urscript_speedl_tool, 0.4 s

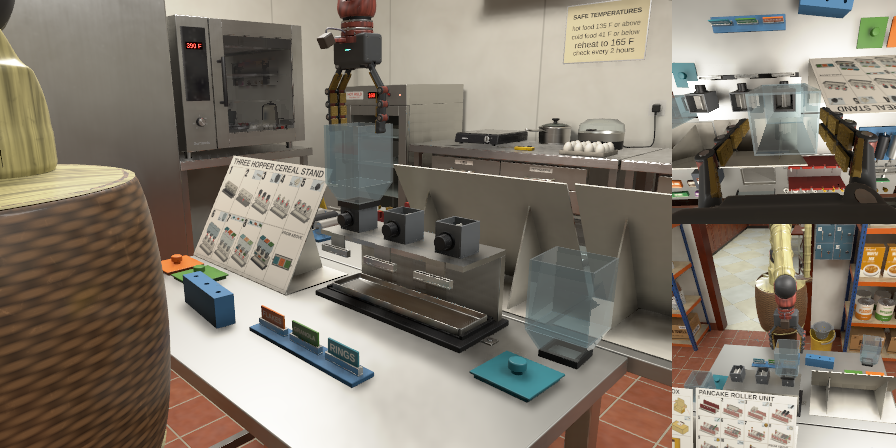R 44 71 1094, 0 100 0, -68 0 74, 110. Base. Camera 435, 0 24 97, 100 2 0

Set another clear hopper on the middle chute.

speedl(in_tool([0.006, 0.005, -0.072, 0.00, 0.00, 0.00]), a=5)
rq_move(24)
set_base([0.000, 0.000, 0.000])
